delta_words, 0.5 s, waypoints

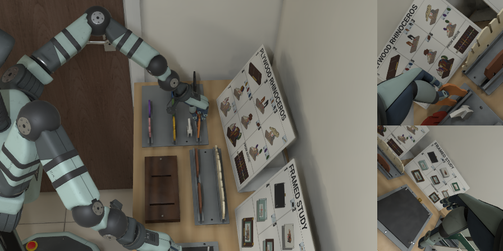R -63 1263 658, 0 100 0, 100 0 7, 81, tips 13 -10 103, 18 89 104, 3 90 105, -11 90 102. L 51 1422 1248, 1 100 0, -100 1 -5, 0, tips 12 -33 105, 13 -48 106, 5 -37 59, -8 -34 52. Base. Camera 1522, 1 76 65, 100 -1 0

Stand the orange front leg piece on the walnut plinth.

R right 0 tipaway 0 L left 18 up 56 near 22 cw 18t500494498i501506498m500500500r500500500 B500500500
